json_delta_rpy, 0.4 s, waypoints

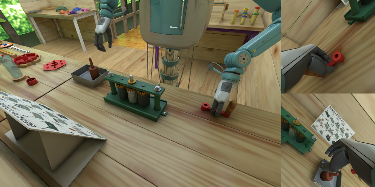R 396 -216 218, 0 0 -100, 100 1 0, 36, tips 15 21 125, 21 72 126, 4 72 125. L 390 356 15, 0 0 -100, -100 -1 0, 12, tips 15 -34 124, 21 -61 125, 4 -61 125. Base. Camera 905 312 484, -64 -42 -64, -51 86 -7

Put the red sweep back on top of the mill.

{"right": {"position": {"x": -0.1, "y": -0.1, "z": 0.1}, "thumb": {"thumb_x": 0.2, "thumb_y": 0.3, "thumb_z": 0.2}}, "left": {"position": {"x": 0.8, "y": -1.1, "z": 63.2}, "rotation": {"roll": 0.0, "pitch": -0.1, "yaw": 0.0}, "grip": 0.00, "thumb": {"thumb_x": 0.9, "thumb_y": -12.1, "thumb_z": -4.3}, "index": {"index_x": -1.0, "index_y": 10.0, "index_z": -3.0}, "middle": {"middle_x": 0.0, "middle_y": 5.0, "middle_z": -1.0}}, "base": {"forward": 0.1, "left": -0.1, "turn_left": 0.0}}
